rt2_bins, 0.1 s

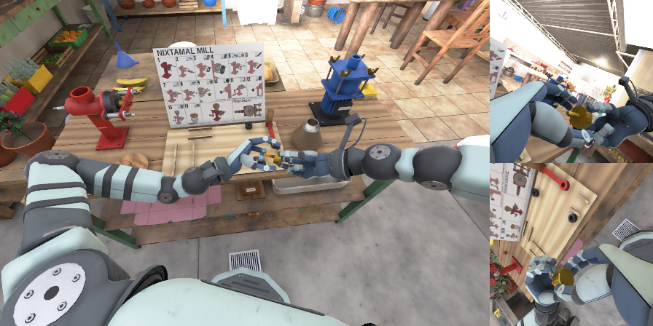R 419 -6 230, 1 100 1, 26 1 -97, 24, tips 13 23 104, 20 60 105, 6 60 105, -8 36 47. L 420 12 226, 1 -100 -2, -97 0 -26, 47, tips 12 -9 105, 20 -69 105, 5 -68 106, -9 -33 55. Base. Camera 124 17 607, 56 13 -82, 23 -97 0

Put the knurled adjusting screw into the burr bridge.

0 128 122 128 128 128 128 225 128 128 128 128 128 128 128 128 128 128 128 128 129 142 127 131 129 129 111 128 127 128 128 128 128 128 128 128 128 128 129 128 128 128
